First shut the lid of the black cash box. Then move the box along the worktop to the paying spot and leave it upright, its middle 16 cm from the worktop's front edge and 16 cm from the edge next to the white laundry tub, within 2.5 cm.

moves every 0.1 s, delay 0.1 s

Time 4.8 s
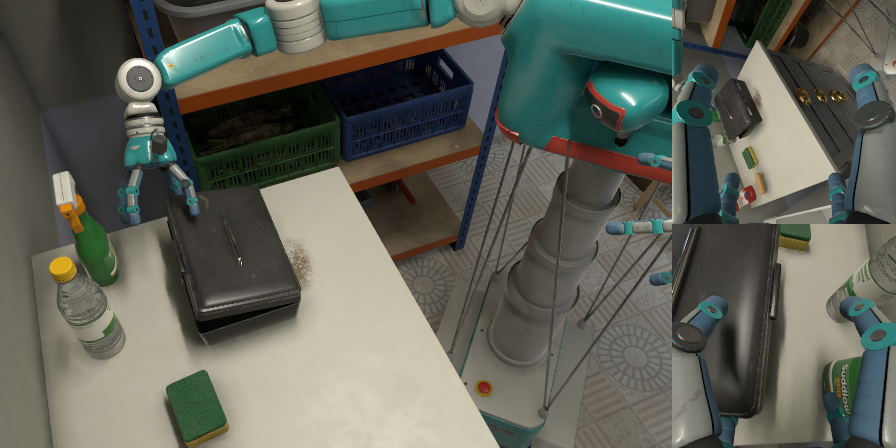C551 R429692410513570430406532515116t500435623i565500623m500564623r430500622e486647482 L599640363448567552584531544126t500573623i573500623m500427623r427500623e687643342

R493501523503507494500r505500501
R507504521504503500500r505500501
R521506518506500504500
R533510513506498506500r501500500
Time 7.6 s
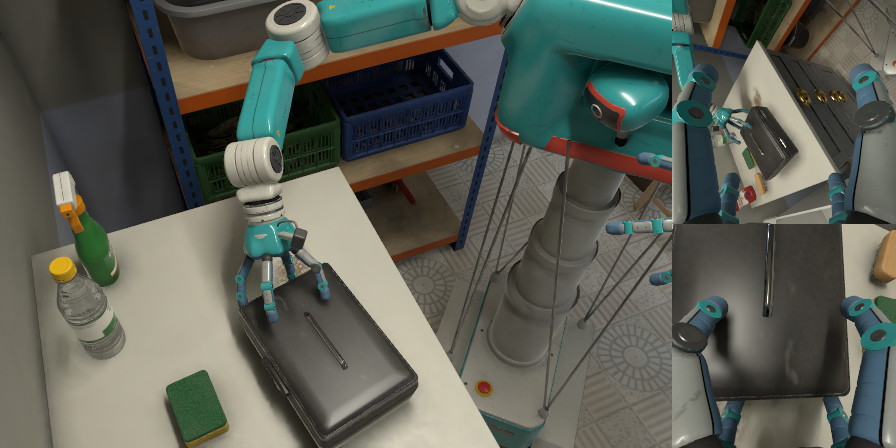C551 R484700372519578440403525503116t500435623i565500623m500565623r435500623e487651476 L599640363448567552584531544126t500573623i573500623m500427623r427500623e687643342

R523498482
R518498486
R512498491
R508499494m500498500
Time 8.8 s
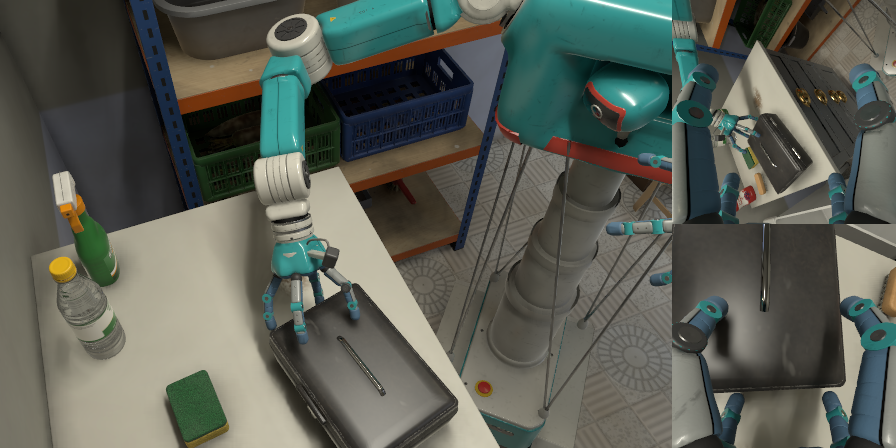C551 R493698365519577440403525502115t500435624i565500623m500563624r435500623e488653469 L599640363448567553584531544126t500573623i573500623m500427623r427500623e687643342

R490467528503502504500m500501499
R495461532504503505500
R500460533505504506500
R504464530505504507500m500501500
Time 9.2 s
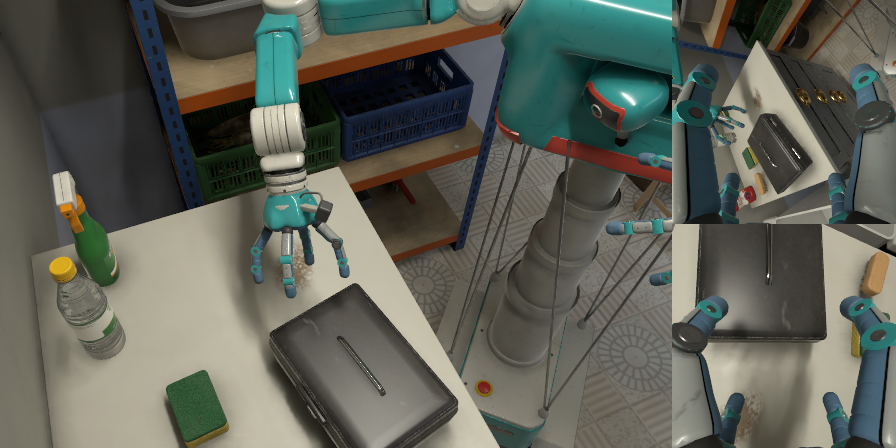C551 R490684378512581443402519506116t500435624i565500623m500564623r435500623e485641479 L599640363448567553584531544126t500573623i573500623m500427623r427500623e687643342

R506471524505503506500
R505484514503502503500
R502494505
hold
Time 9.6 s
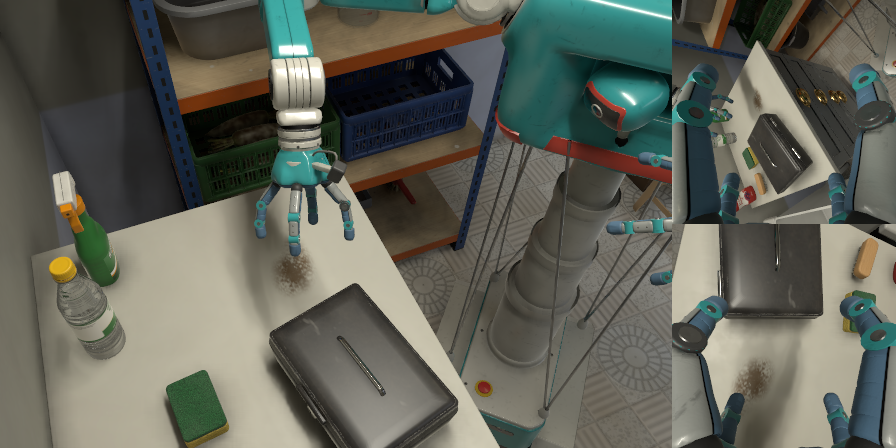C551 R491674386504585447401512511117t500435624i565500623m500565623r435500623e485629486 L599640363448567553584531544126t500573623i573500623m500427623r427500623e687643342

hold
hold
hold
hold
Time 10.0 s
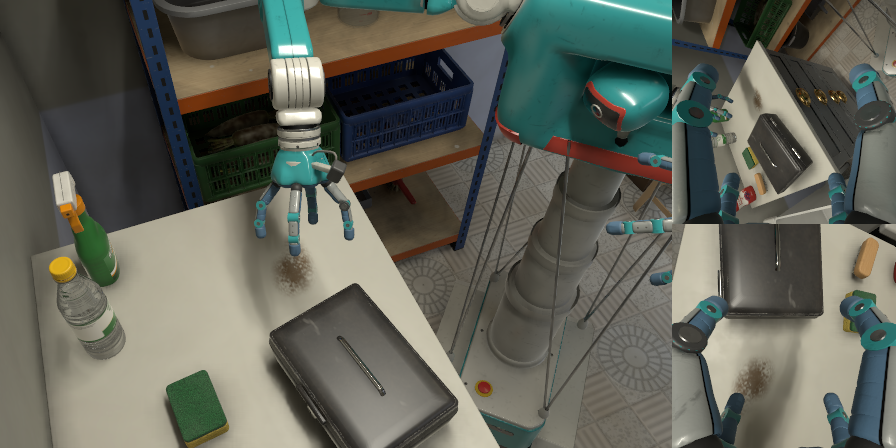C551 R491674386504585447401512511117t500435624i565500623m500565623r435500623e485629487 L599640363448567553584531544126t500573623i573500623m500427623r427500623e687643342

hold
hold
hold
hold
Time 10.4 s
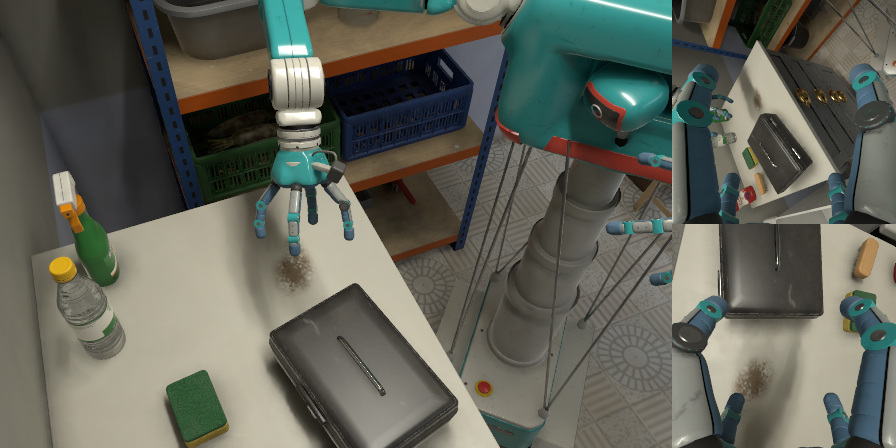C551 R491674386504585447401512511117t500435624i565500623m500565623r435500623e485629486 L599640363448567553584531544126t500573623i573500623m500427623r427500623e687643342

hold
hold
hold
hold
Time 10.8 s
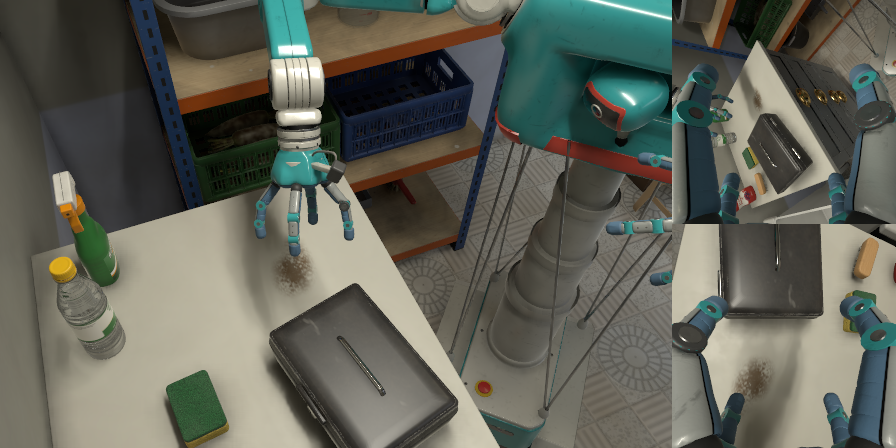C551 R491674386504585447401512511117t500435624i565500623m500565623r435500623e485629486 L599640363448567553584531544126t500573623i573500623m500427623r427500623e687643342

hold
hold
hold
hold
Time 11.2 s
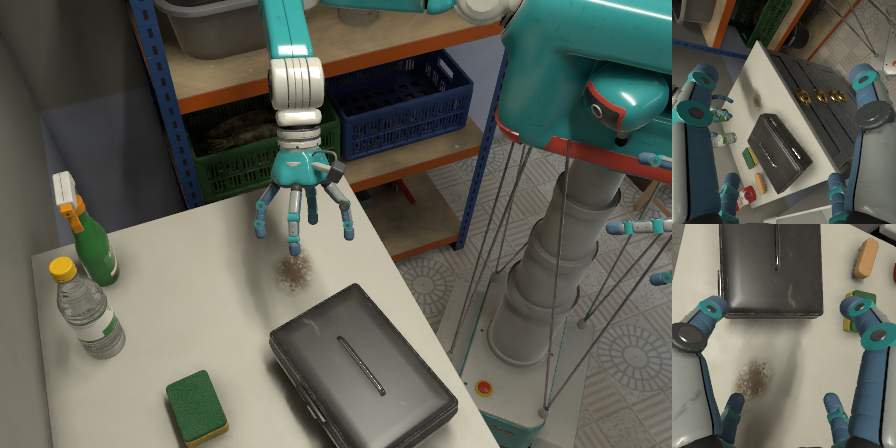C551 R491674386504585447401512511117t500435624i565500623m500565623r435500623e485629486 L599640363448567553584531544126t500573623i573500623m500427623r427500623e687643342

done
